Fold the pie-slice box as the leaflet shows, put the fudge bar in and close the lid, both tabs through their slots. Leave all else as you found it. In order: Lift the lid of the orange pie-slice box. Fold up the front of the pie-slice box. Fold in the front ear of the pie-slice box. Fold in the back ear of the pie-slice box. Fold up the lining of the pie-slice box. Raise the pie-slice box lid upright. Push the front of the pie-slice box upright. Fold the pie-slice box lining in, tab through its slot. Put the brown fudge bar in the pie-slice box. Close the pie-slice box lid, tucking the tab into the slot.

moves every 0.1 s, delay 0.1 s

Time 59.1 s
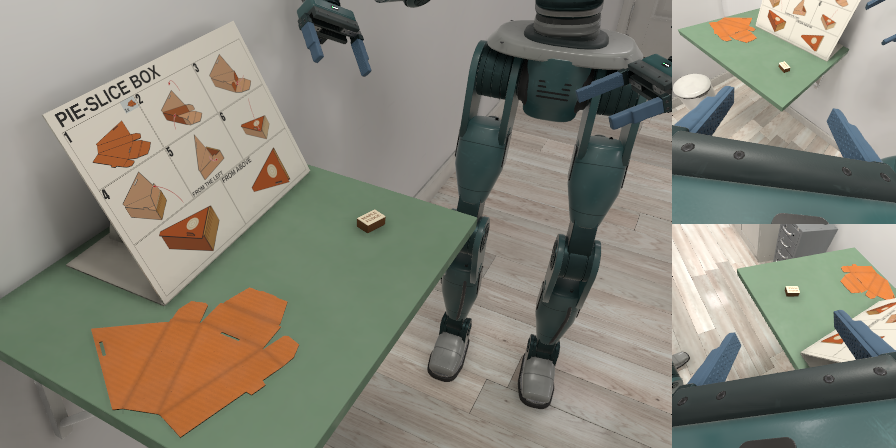C536 R504613531527551419425457449110e546600623 L600609479408538489493510599110e721587512

hold
B500501499
B501503496
B502505491
B503508486
B504511482
B505514478
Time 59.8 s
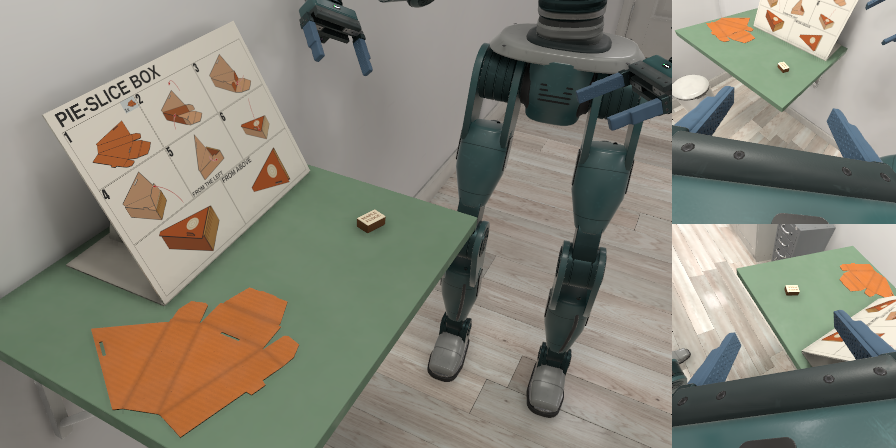C536 R504613532525551418424458451110e549600623 L599609478408539492495510599110e721587508

B506516474
B507518470
B508520466
B509523462
B510525458
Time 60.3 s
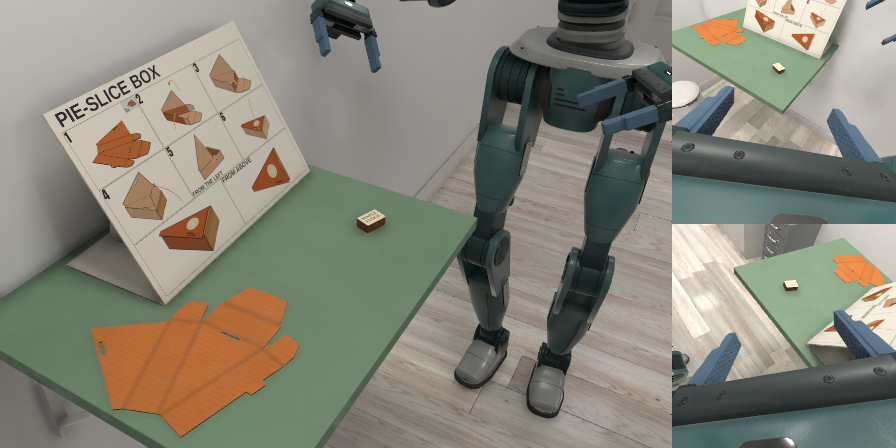C536 R508613537516551416419457459110e562600623 L597609474408539501506510599110e721587491

B511527455
B512529452
B512531449
B513532447
B514533444
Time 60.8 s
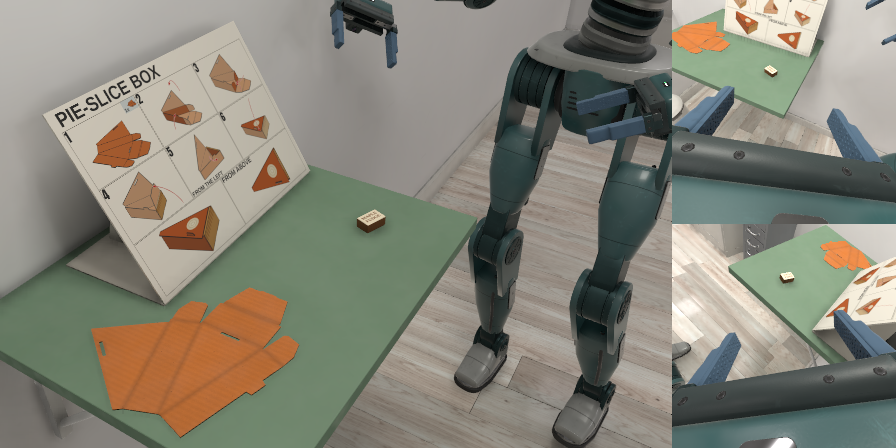C536 R516613546501551414413457474110e584600620 L592609467409539518523510597110e717587463

B514535442
B514536440
B515537439
B516537437
B516538436
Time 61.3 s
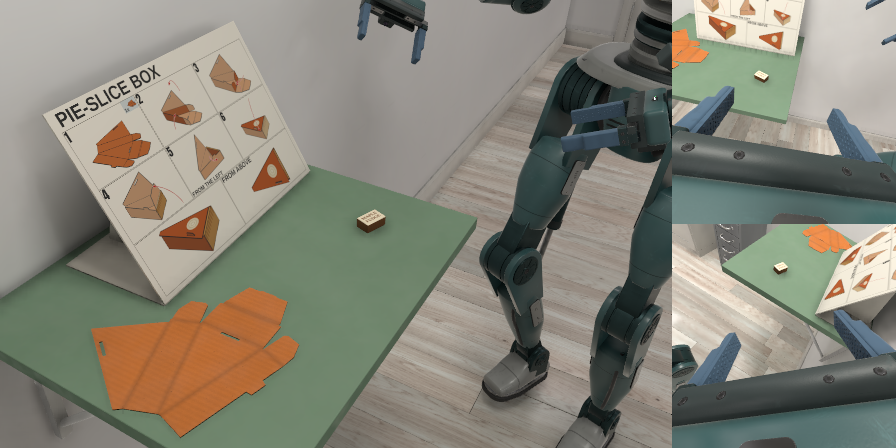C536 R527613554482551416410457494110e610600612 L584609461416538537544510589110e705587428

B516538436
B516539436
B516539435
B516538435
B516538436
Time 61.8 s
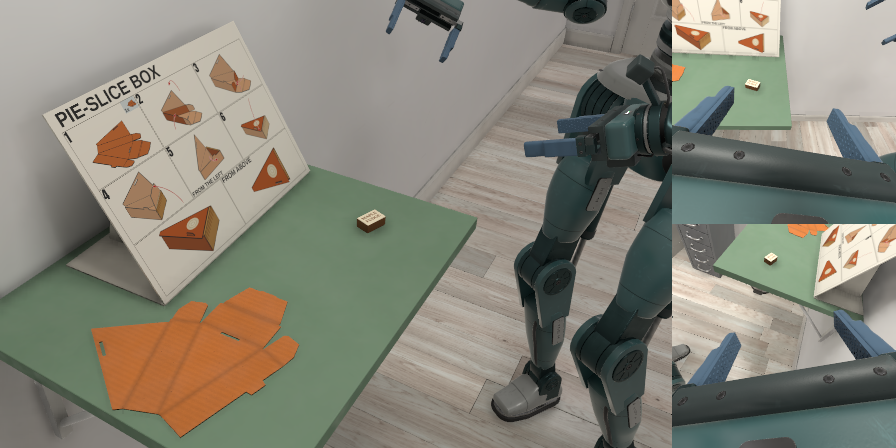C536 R541613560462551423411457516110e636600595 L574609455427539557565510576110e683587394

B516538437
B516537439
B515536440
B514535442
B514533444
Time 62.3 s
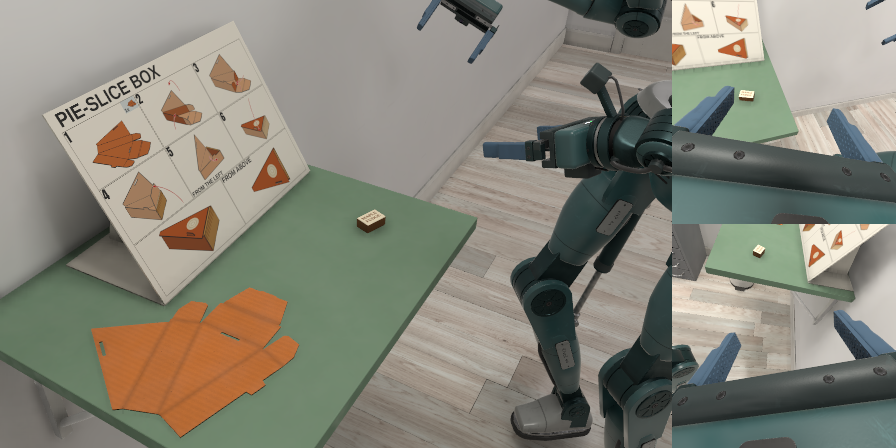C536 R554613562446551433416457535110e656600574 L564609453441538571579510560110e654587368

B513532446
B512531448
B512529451
B511527455
B510525458
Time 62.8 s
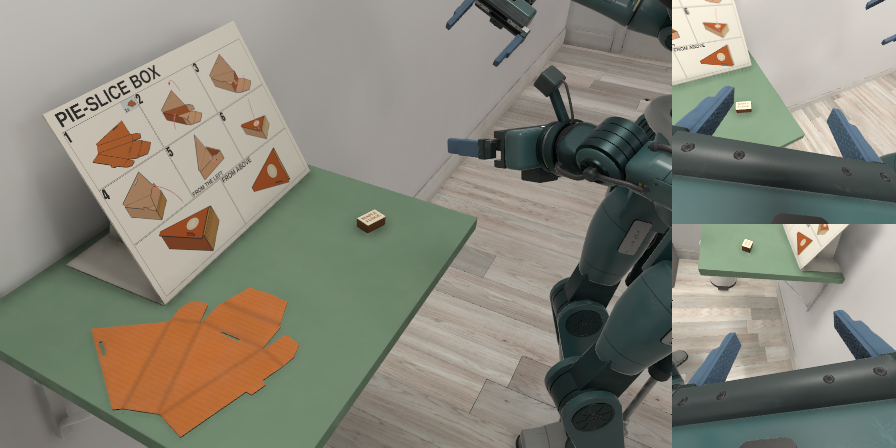C536 R569613561432551447426457553110e670600553 L553609453459538583591510541110e625587351

B509523462
B508521465
B507519469
B506517473
B505514477
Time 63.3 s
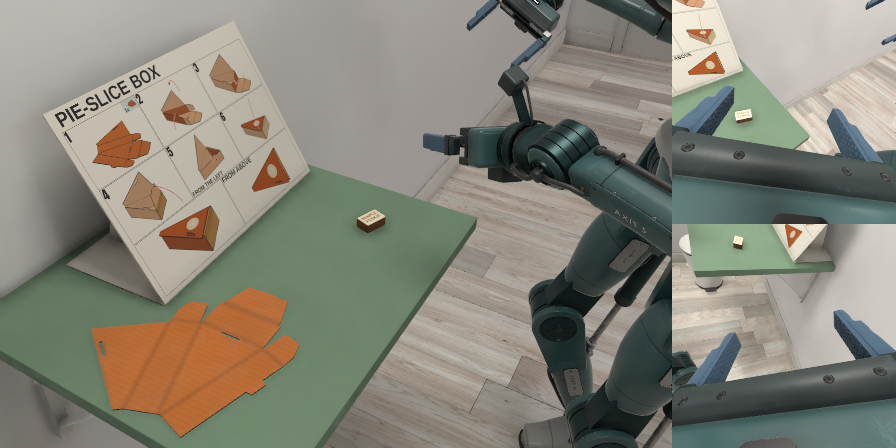C536 R577613559426551457435457563110e676600536 L546609454471539588596510527110e603587343

B504511481
B503508486
B502506490
B501503495
B501502498
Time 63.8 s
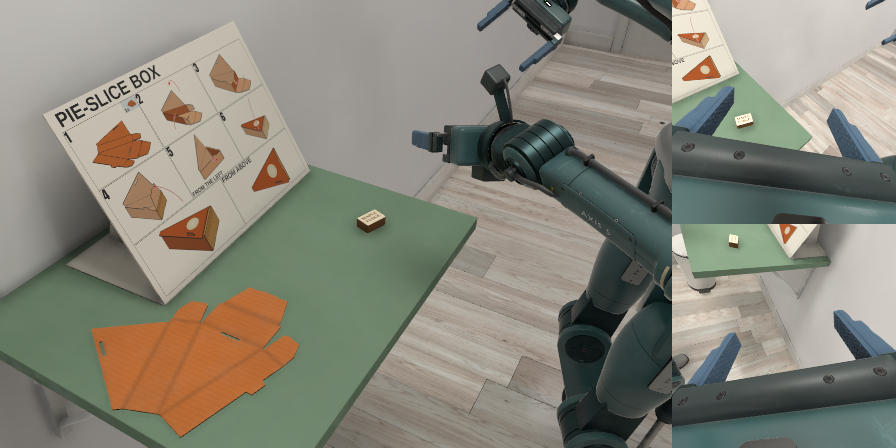C536 R581613558423551462439457567110e678600528 L544609455477539589597510521110e593587340

B501503500
B502506499
B503510498
B503514497
B504517497
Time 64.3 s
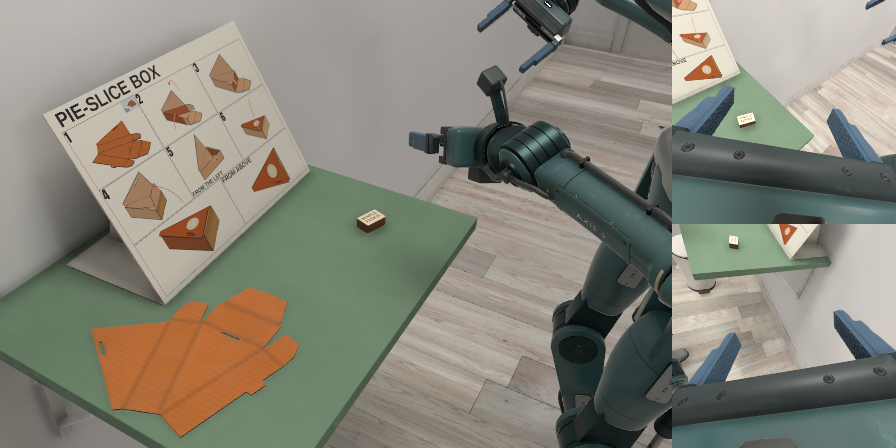C536 R580613555423551463439458567110e677600526 L542609453477539589597510520110e591587338

B505520497
B506522496
B507525495
B508528495
B508530495
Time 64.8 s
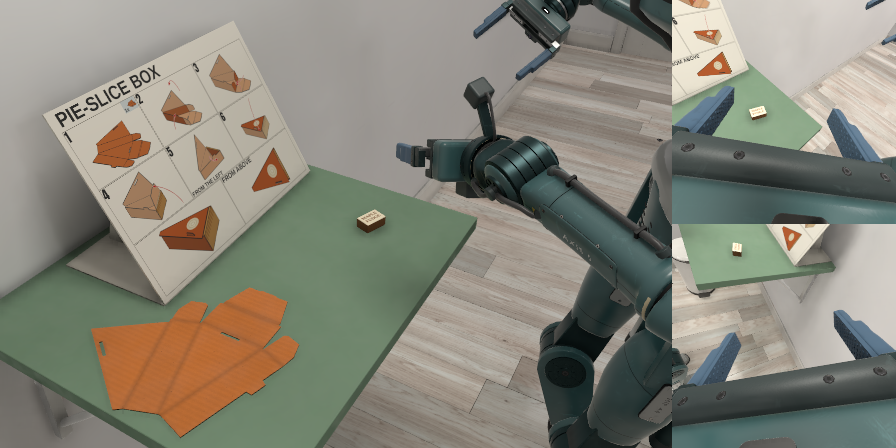C536 R576613546422551464440458568110e673600515 L537609444479539590598510519110e584587328

B508532494
B509534494
B510536494
B510537493
B510537493
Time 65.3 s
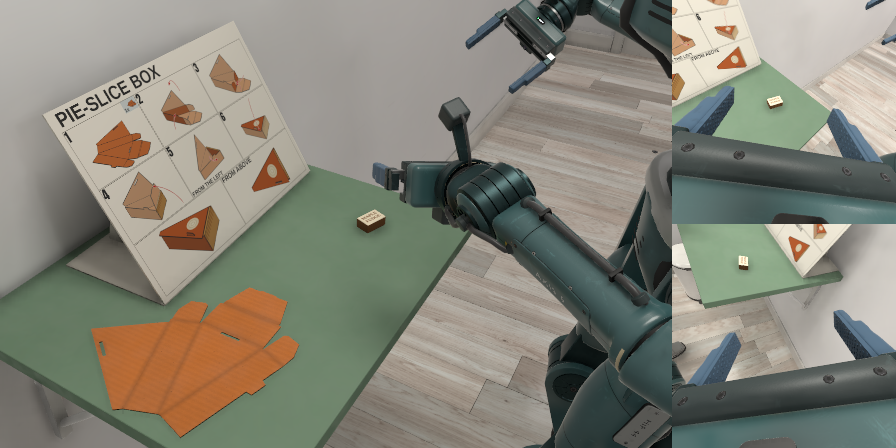C536 R570613531421551466442457569110e665600497 L528609430481539590598510517110e572587313

B510538493
B510538493
B510539493
B510538493
B510537493
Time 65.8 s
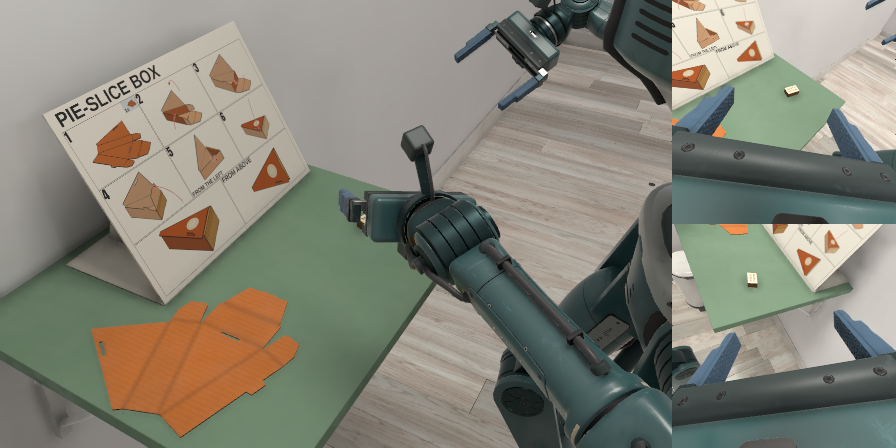C536 R562613513421551468444457571110e656600477 L517609414483539591599510514110e558587296

B510536494
B510535494
B509534494
B508532494
B508530495
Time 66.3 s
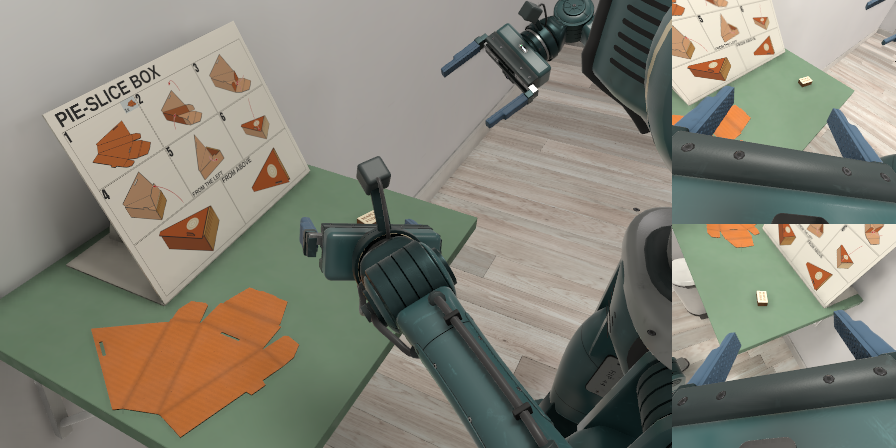C536 R554613499420551470445457572110e647600459 L507609400485538591599510512110e545587280

B508527495
B507524495
B506522496
B505519497
B504516497
